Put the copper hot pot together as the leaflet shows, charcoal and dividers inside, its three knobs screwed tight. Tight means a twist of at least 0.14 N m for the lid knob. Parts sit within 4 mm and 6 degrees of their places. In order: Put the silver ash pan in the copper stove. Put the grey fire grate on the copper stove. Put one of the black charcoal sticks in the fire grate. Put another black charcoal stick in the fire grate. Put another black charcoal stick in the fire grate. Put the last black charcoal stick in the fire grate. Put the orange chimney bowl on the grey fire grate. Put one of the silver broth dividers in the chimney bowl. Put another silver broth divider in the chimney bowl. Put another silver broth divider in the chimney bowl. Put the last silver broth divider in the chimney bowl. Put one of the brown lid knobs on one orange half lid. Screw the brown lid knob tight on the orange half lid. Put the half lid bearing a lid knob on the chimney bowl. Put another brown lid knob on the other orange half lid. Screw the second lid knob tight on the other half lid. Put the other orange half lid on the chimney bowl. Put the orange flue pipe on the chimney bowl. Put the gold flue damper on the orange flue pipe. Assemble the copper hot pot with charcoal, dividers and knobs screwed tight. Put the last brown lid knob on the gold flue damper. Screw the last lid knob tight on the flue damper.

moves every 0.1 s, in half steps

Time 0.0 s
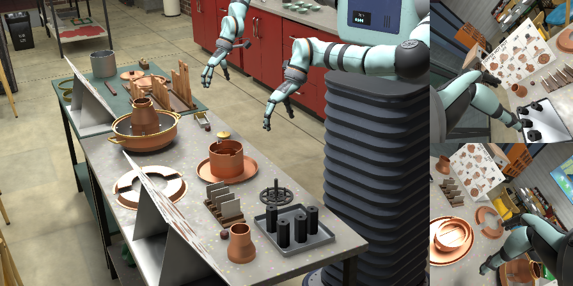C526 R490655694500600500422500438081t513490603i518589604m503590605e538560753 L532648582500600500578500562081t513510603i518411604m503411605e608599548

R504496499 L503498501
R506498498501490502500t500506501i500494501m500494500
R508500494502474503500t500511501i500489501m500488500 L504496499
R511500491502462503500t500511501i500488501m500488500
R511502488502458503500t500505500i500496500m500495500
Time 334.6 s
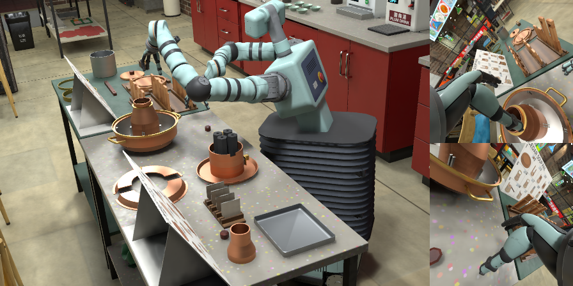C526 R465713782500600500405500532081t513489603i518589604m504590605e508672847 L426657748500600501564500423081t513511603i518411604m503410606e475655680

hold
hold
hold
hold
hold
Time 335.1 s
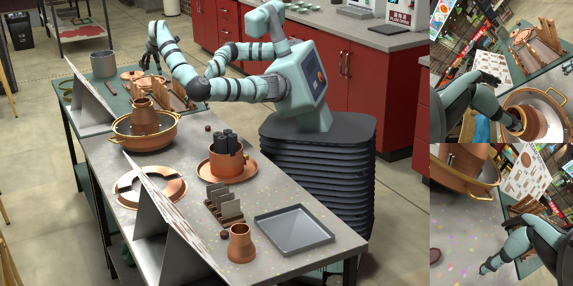C526 R465713783500600500405500532081t513489603i518589604m504590605e508672847 L426657748501600501564500423081t513511603i518411604m503410606e475655680

hold
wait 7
B495506500
B486517500
B479526500
B478526500
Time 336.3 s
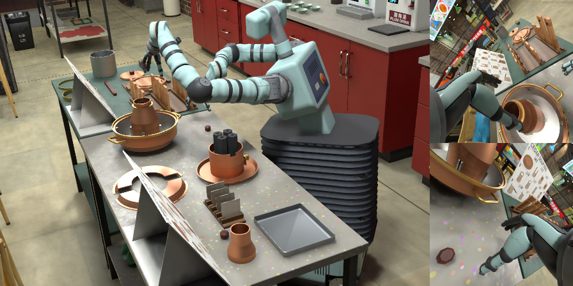C526 R467713775500600499405500532081t513489603i518589604m504590605e510671839 L429657741501600500564500423081t513511603i518411604m503410606e477655672

B484519500
hold
hold
hold
hold
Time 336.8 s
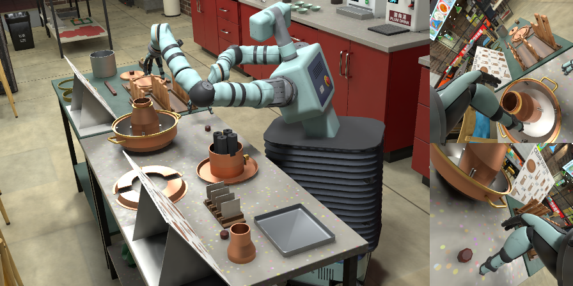C526 R469714770500600499405501533081t513489603i518589604m504590605e512672834 L430658736501600500564499423081t513511603i518411604m503410606e479655667

hold
hold
hold
hold
hold
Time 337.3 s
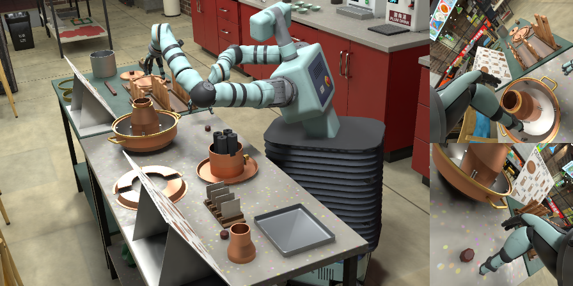C526 R469713769500600500405500533081t513489603i518589604m504590605e512672833 L430657734501600500564500423081t513511603i518411604m503410606e479655666

hold
hold
hold
hold
B505495500
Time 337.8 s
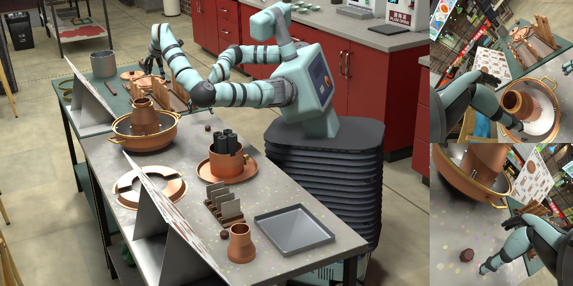C526 R469713769500600500405500532081t513489603i518589604m504590605e512672833 L431657734501600501564500423081t513511603i518411604m503410606e479655666

B514485500
B522476500
B523474500
B518480500
hold
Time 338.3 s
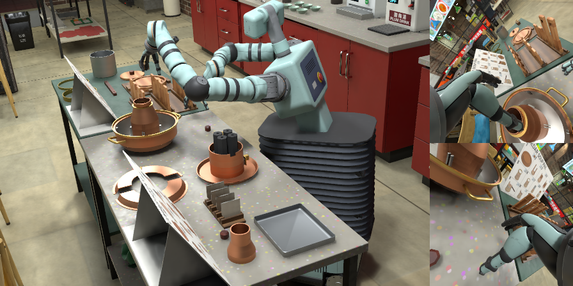C526 R464714784501600499405501533081t513489603i518589604m504590605e507672847 L425658750501600500564499423081t513511603i518411604m503410606e474655680

hold
hold
hold
hold
hold
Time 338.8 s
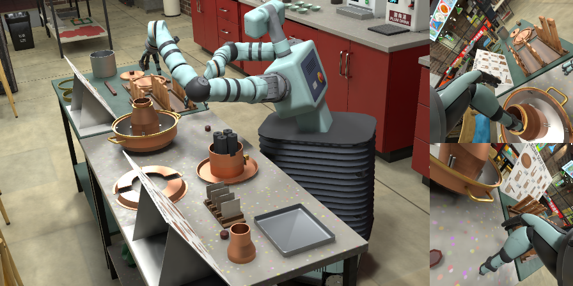C526 R464713783500600500405500533081t513489603i518589604m504590605e507672847 L426657748501600501564500423081t513511603i518411604m503410606e474655680

hold
hold
hold
hold
hold
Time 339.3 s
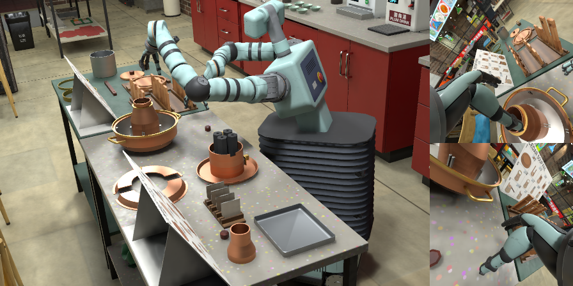C526 R464713782500600500405500532081t513489603i518589604m504590605e507672847 L426657748500600501564500423081t513511603i518411604m503410606e474655680

hold
hold
hold
hold
hold
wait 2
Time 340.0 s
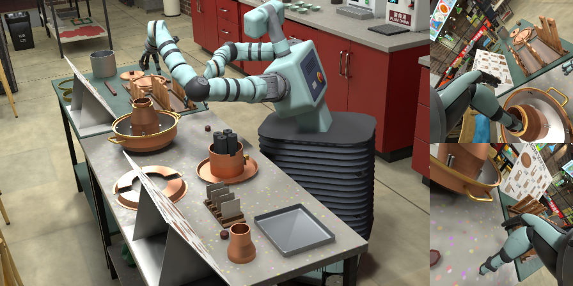C526 R464713783500600500405500532081t513489603i518589604m504590605e507672847 L426657748501600501564500423081t513511603i518411604m503410606e474655680

hold
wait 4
B496504500
B488512500
B480521500
B477524500
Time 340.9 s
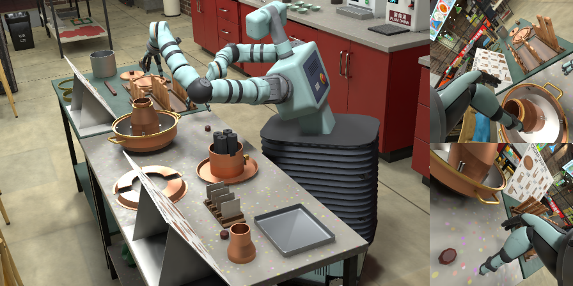C526 R468713775500600500405500532081t513489603i518589604m504590605e509671840 L429657740501600500564500423081t513511603i518411604m503410606e477655673

B481519500
hold
hold
R496502515 L496500519 B500500500
hold
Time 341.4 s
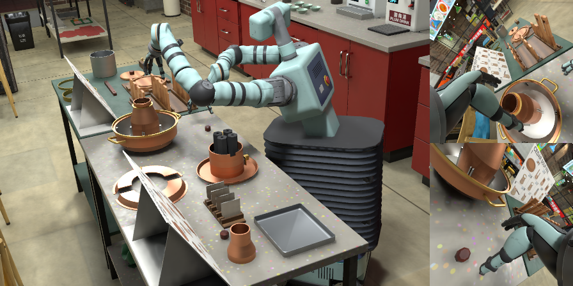C526 R469714771501600499405501533081t513489603i518589604m504590605e512672835 L430658737501600500564499423081t513511603i518411604m503410606e479655668

hold
R509492492 B501499500
B509492501
B520482501
B526477501
